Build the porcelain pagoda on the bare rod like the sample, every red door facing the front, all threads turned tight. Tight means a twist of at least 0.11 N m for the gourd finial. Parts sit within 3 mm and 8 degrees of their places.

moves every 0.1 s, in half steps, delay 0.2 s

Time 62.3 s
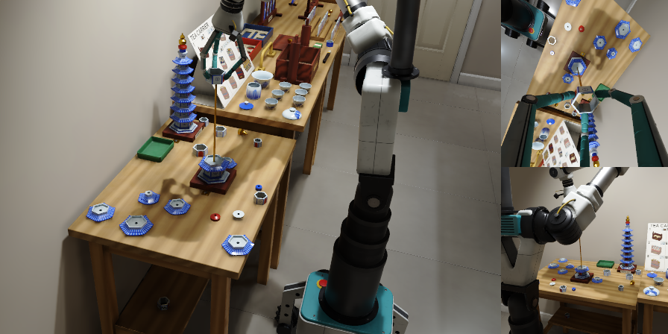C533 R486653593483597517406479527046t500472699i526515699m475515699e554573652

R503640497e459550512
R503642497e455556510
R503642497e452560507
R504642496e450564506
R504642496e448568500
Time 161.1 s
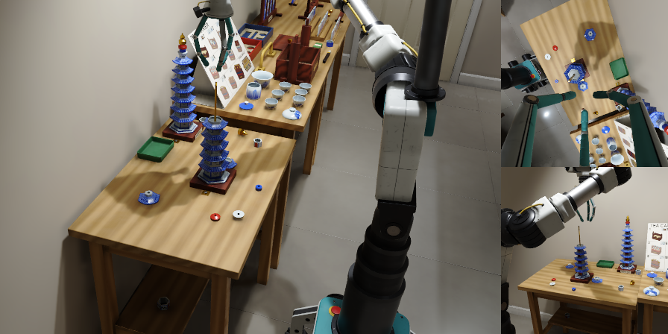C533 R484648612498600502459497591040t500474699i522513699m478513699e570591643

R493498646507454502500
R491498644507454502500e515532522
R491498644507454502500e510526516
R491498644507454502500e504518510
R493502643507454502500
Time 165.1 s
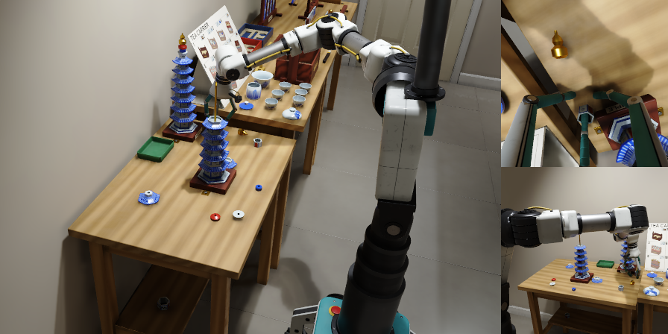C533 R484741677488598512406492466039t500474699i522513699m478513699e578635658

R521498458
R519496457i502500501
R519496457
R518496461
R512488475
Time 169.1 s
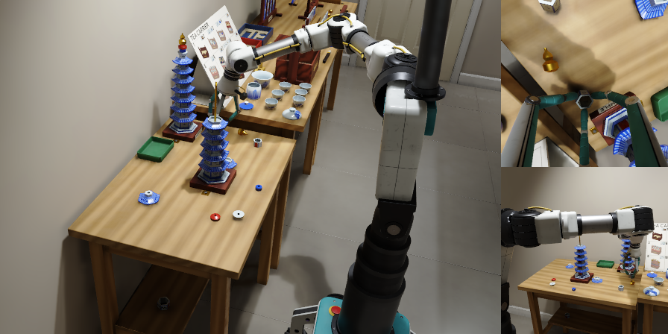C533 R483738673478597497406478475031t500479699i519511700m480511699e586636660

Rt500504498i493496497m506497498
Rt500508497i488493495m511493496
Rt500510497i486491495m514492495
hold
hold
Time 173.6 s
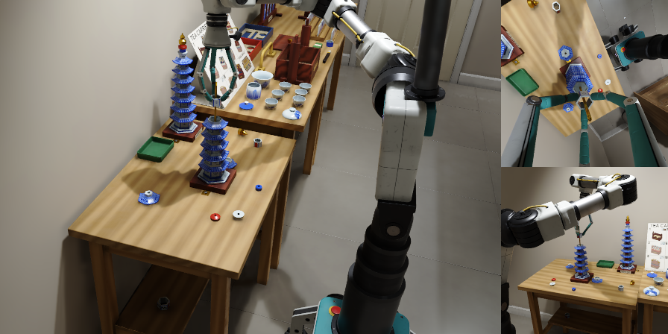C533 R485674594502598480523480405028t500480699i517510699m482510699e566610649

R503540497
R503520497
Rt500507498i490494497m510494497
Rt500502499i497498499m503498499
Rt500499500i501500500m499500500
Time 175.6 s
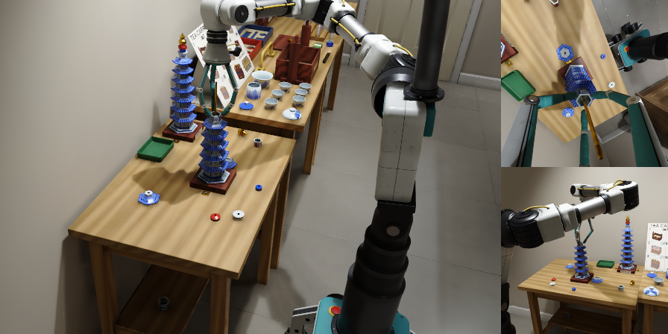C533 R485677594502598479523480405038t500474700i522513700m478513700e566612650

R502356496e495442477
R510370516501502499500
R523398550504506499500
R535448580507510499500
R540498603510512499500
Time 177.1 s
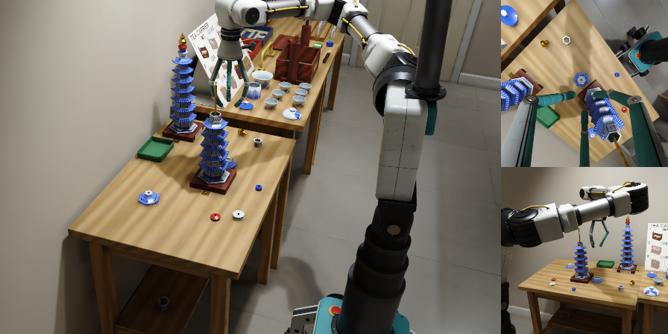C533 R494694618501600495501495400041t500473700i523514700m477514700e579618656

R503640494510512502500
R503634494507510502500
R504618496504508502500
R503598497
R501566499
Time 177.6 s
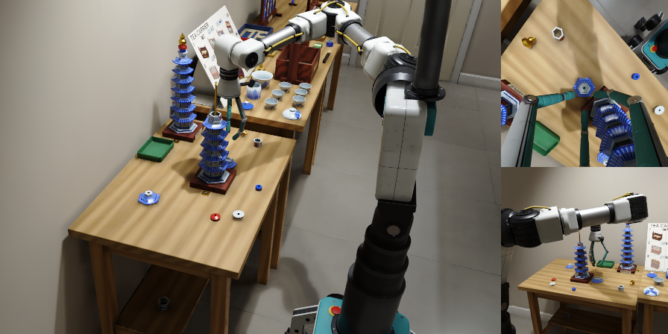C533 R495721618501600500493500400041t500473700i523514700m477514700e575627656

R503536497501502501500
hold
hold
R500498497
hold
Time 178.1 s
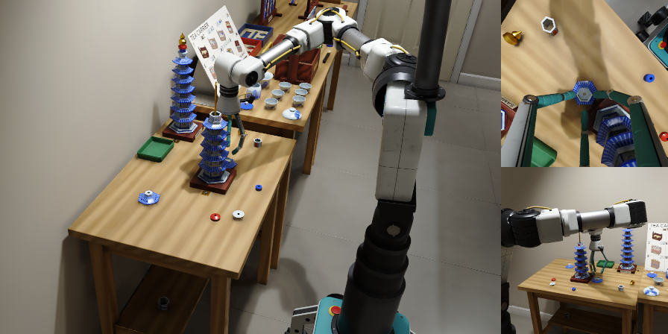C533 R495728618500600500492500400041t500473700i523514700m477514700e574631656

R500502497
R500522497
R500546497e492516497
R500558497501498501500e492518497
R500552497
R500534497
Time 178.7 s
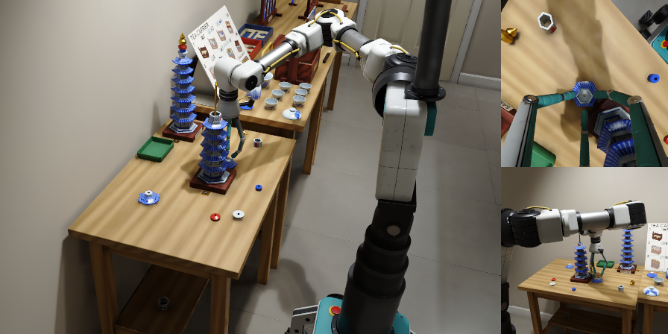C533 R494735618500600500493500400041t500473700i523514700m477514700e573633656

hold
R503504497
Rt500503500i497498500m503498500
Rt500505500i496497500m505497500
Rt500505500i496497500m505497500
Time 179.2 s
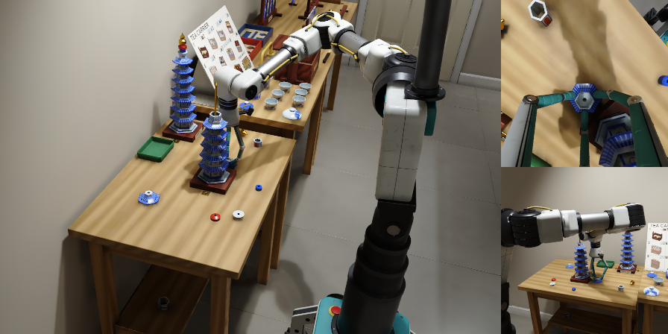C533 R494739618500600501493501400040t500474700i523513700m478513700e572634655

Rt500501500i495497500m505497500
Ri499500500m505497500
Rm506497499
Rm506496499
R501500499t500505499i493496498m506496498
Rt500510497i487493496m510494496
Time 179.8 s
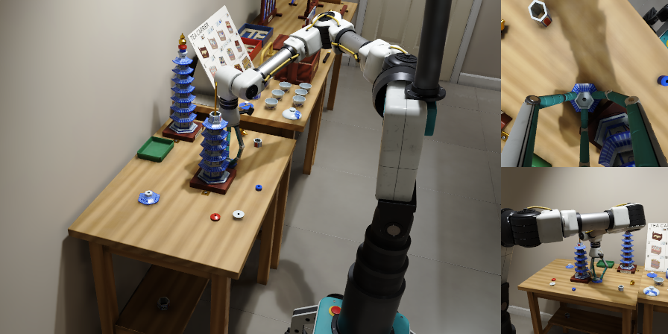C533 R494738618500600500493500400033t500476700i521512700m482511700e572634655

Rt500510497i487493496m511493496
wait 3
R501498499
hold
R501494499
R501478499
R501456499
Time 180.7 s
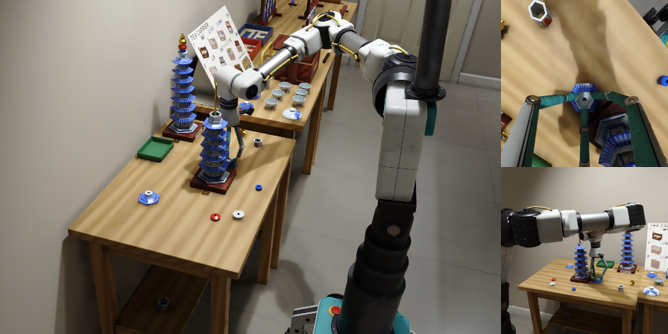C533 R494738618500600500493500400031t500478699i519511700m483510699e572634655

R501424499
R503398500500498500500
R504376504500494500500i489492496m512494496e523452506
R507364510499490499500
R507356513499488499500
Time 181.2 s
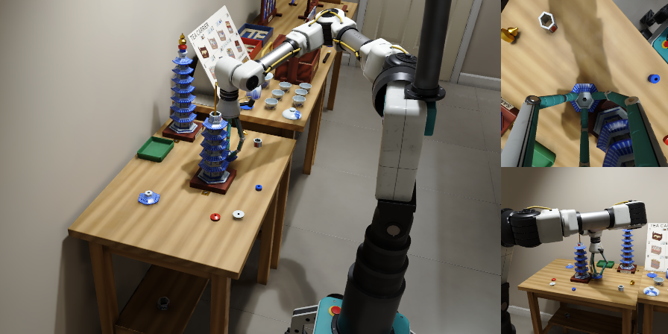C533 R494724618499600500494500400031t500478699i519511700m483510700e576629657

R510352516500486497500
R507350513501484499500
R505350509501484499500
R503350500500484500500e507450493
R500350492500484500500e496442487
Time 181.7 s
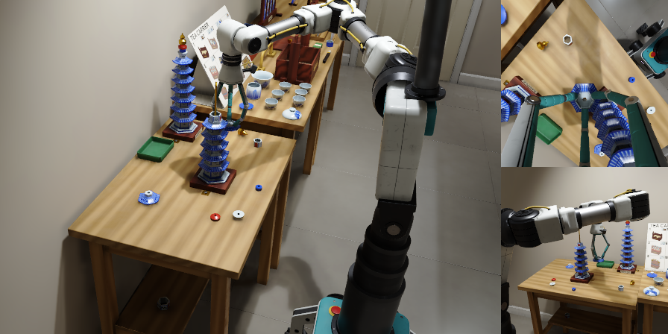C533 R495694621500600500504500400030t500478699i520511700m483511699e580620657

R496350482500484500500
R494350473501484499500
R491352467500484497500
R487356460500486497500e468436467
R481372443500486500500i488493496m510493497
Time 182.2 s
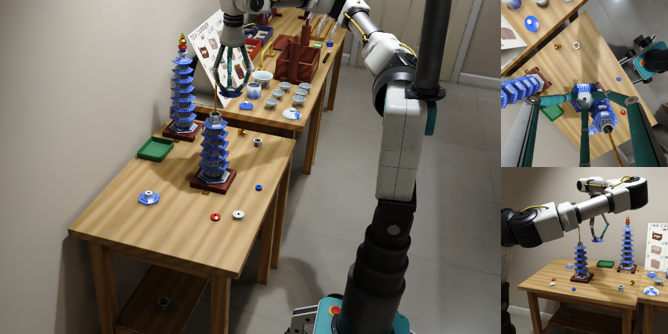C533 R495667619500600500514500401030t500478699i520511700m483511699e578608654

R476392423500488500500
R469434405500490500500
R465472395
R468500400e446482461
R473508417e458488468
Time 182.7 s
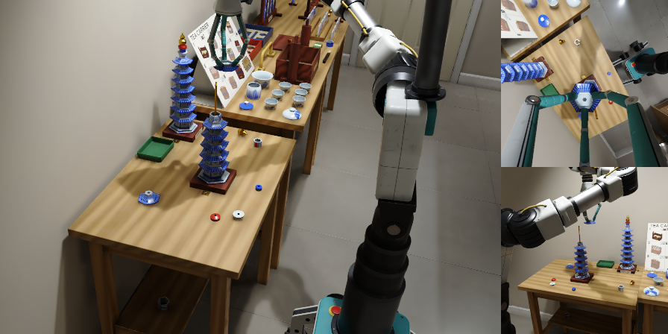C533 R490646606500600500523500403030t500478699i519511700m483510700e567597645

R486508447
hold
R500500489
Rt500505499i491494498m508496498
hold
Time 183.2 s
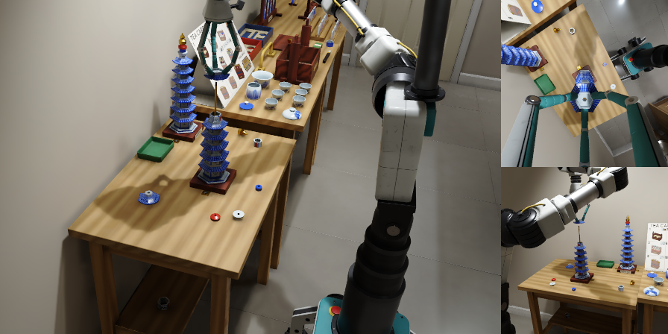C533 R485647593501600500523500403030t500478699i519511700m483510700e561595640

Ri491494497
hold
R501498499
R502508496503500503500
R500518494506500503500
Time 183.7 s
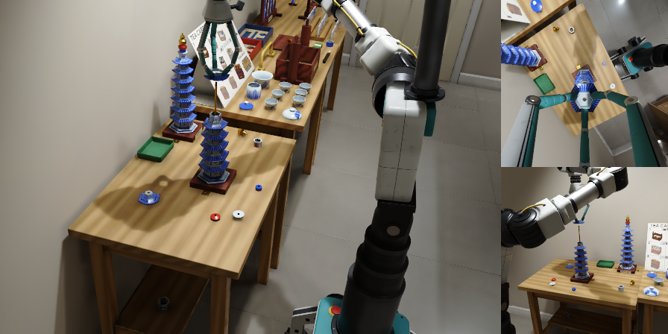C533 R485647593500600500523500403031t500477699i520511700m483511700e561595640

R500530494506500503500
R500540494
R502564496
R501590499e500536517
R501612499
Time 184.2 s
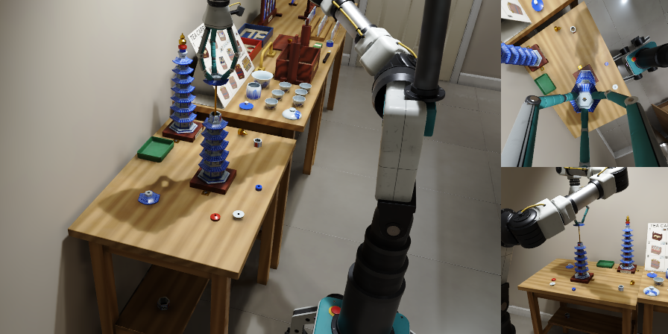C533 R485653593499600502523503403031t500477699i520511700m483511700e561598641

R501616499
R503598497
R503570497
R503538497i490494497m507495498
Rt500505499i493496498m505496498
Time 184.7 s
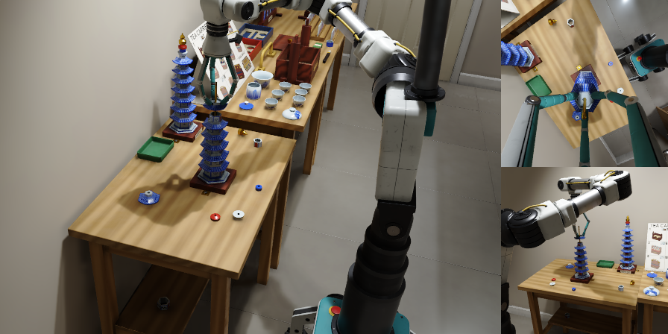C533 R485674593499600503523503403031t500477699i520511700m483511700e560606644

Rt500502499i498499499m502499499
Rt500499500i501500500m500501500
Ri501500500m499501500
Rt500498500i502501500
Rt500497500i502501500m498501500
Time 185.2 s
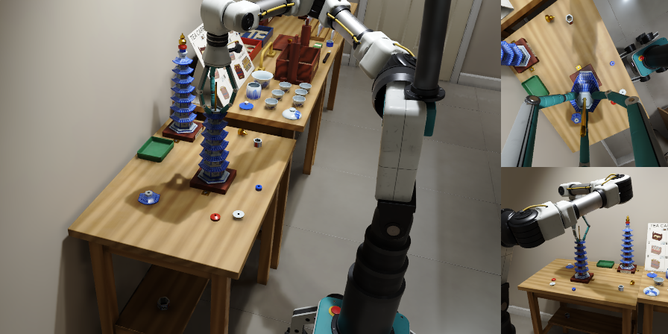C533 R485678593499600503523503403033t500476699i521512700m482511700e560607645

Rt500496500i503502500m497502500
Rt500499500i502501500m495502500
Rm497501500
R502498496
hold
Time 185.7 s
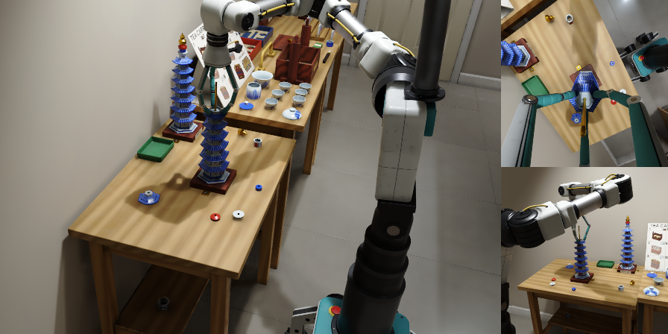C533 R485678593499600502523503403042t500473700i524514700m477513700e560607645

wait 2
R501468499
R501434499t500503500i497498499m503498499e503472492
R501394499t500503499i495497498m505497498e506454486
R504372499t500507498i490495497m510494497e507444482
R511366509500504500500t500501500i499500500m501500500
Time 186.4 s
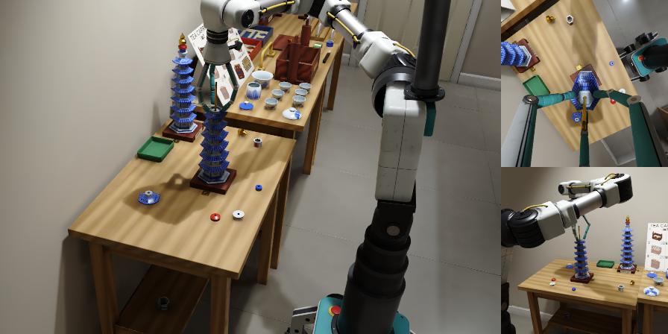C533 R485670593499600502523503403036t500476699i521512699m479512699e560604644

R521376524500512500500t500504500i497498500m503498500
R540412559500524500500t500498501i504502502m496502502
R558450589500536500500m497502501
R573478613500544500500e592522556
R578492622500548500500e602530557
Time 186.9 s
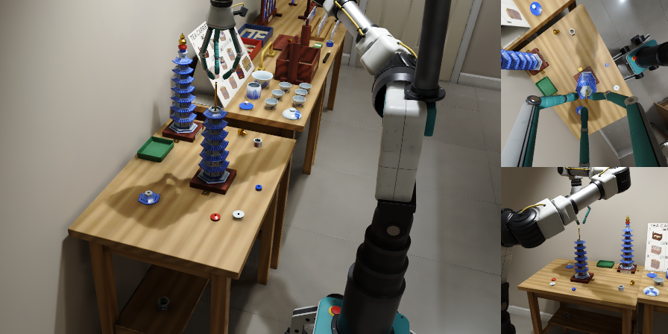C533 R490648601499600502512503401032t500478699i519511699m481511699e568597645

R579496623500550500500e602532552
R578498622500550500500e599536546
R578498622500550500500
R578500622500550500500
R577516618500554500500
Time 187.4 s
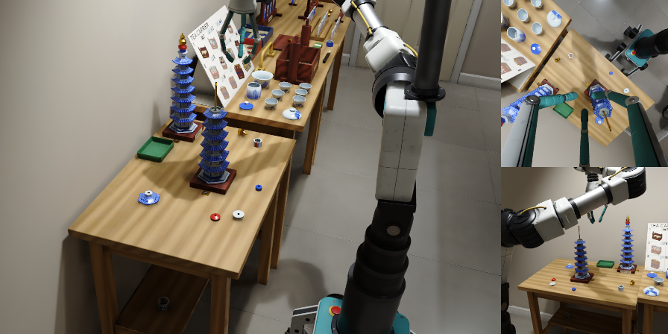C533 R504648624499600502481502402034t500477699i520512700m480512699e588603655

R571540609500558500500
R559574590501562499500
R545604567500562497500
R530624546499560499500
R521636527500558500500e548556510
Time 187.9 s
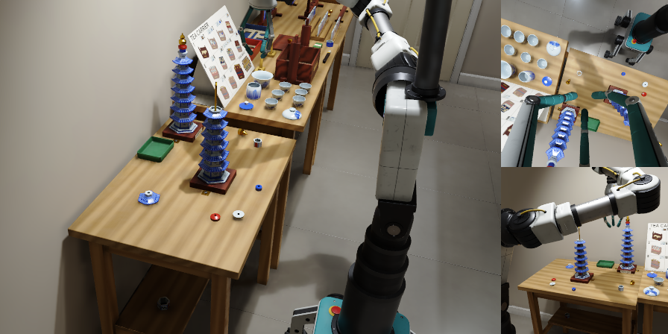C533 R518656647499600501444501417034t500477699i520512700m480512699e605616661

R514642514500556500500e539546506
R507644504500552500500
R503644500500550500500
R501646499500550500500
R503646497499550501500
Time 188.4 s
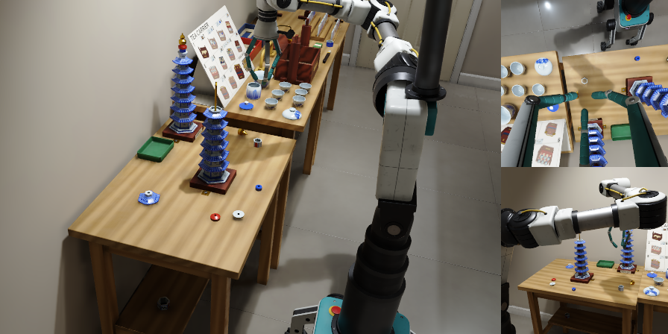C533 R522687652501600501414501448034t500477699i520512700m480512699e612625662

R503644497500548503500
R503638497500542503500
R503628497501536501500
R503608497500526500500e487514501
R503586497e487506501
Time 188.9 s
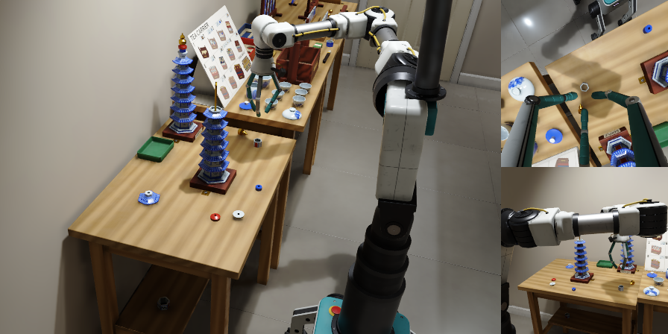C533 R522714652501600500403501476034t500477699i520512700m480512699e612631662

R500552497
hold
hold
R503500497
R503498497
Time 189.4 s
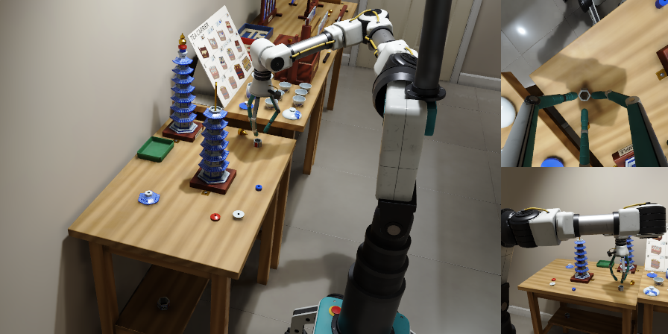C533 R522728652501600500401501484034t500477699i520512700m480512699e610632663

hold
R501510499501502501500
R501536501500504503500
R501554501
R501556501
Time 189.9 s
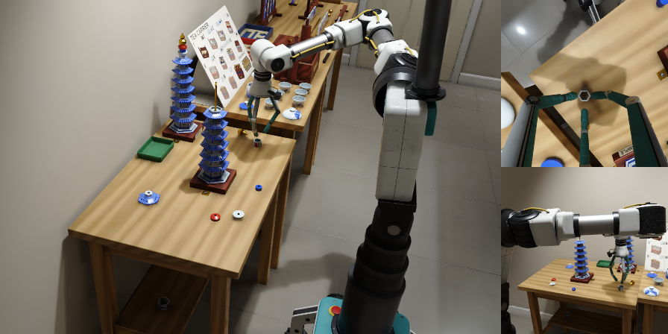C533 R522730652500600500401500485034t500477699i520512700m480512699e610632663

R500542500
R500524497
hold
hold
Rt500504500i495498500m504497500
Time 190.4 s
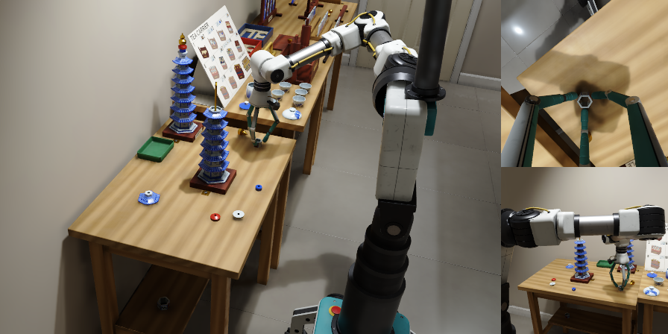C533 R522739652500600500401500486034t500477699i520512700m480512699e608634663

hold
Rt500504500i495497500m504498500
Rt500504500i496497500m504498500
Rt500502500i497498499m503498499
Rt500505498i492495497m508495497
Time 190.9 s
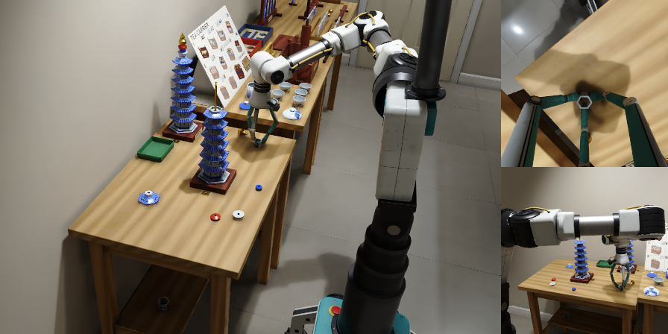C533 R522739652500600500401500486025t500481700i516510700m483510700e608634663

Rt500510496i486492494m513492494
Rm514492495
hold
hold
R501478499
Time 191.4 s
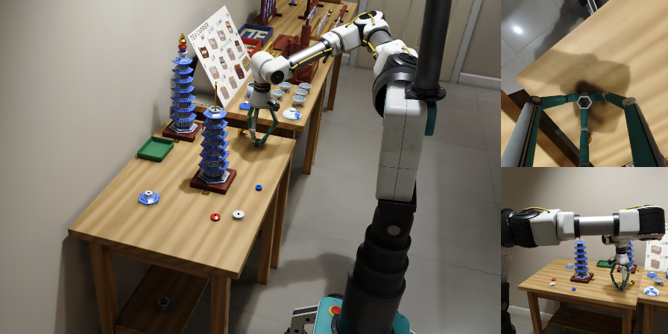C533 R522739652500600500401500486023t500482699i515509699m484508699e608634663

R500456497
R497426491500496500500
R492402483500488500500
R482390464500472500500
R470384446501456499500e475468499
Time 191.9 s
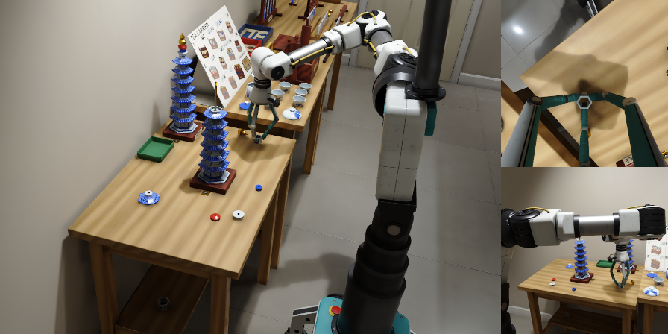C533 R521732652500600500401500485023t500482699i515509699m484508699e610633663

R462386428501444499500e459462498
R455386421501436499500e445456495
R454388417500432500500e439456492
R452388416500430500500e435450487
R454386414500430500500
